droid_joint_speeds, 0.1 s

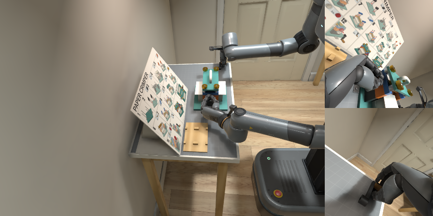R joints -5 12 -6 99 -25 -98 97, 432 -399 816, 1 1 -100, -6 -100 -1, 27, tips 17 26 124, 26 70 125, 6 69 124, -13 40 67. L joints 3 17 -23 92 99 -33 13, 525 -20 887, -6 -100 0, -98 6 18, 0, tips 16 -41 123, 24 -52 125, 6 -51 125, -13 -41 61. Torso joints 728. Base. Camera 566 772 1609, 17 -70 -69, -99 -10 -14

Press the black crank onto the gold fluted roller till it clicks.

[0.00, 0.00, 0.00, 0.00, 0.00, 0.00, 0.00, 0.79, 0.000, 0.024, 0.001, -0.001, 0.025, 0.000, 0.000, -0.020, 0.000, 0.000, 0.000, 0.000, 0.00, 0.00, 0.01, -0.01, 0.01, -0.01, -0.01, 1.00, 0.000, 0.000, 0.000, 0.000, 0.000, 0.000, 0.000, 0.000, 0.000, 0.000, 0.000, 0.000, 0.000, 0.000, 0.000, 0.00]
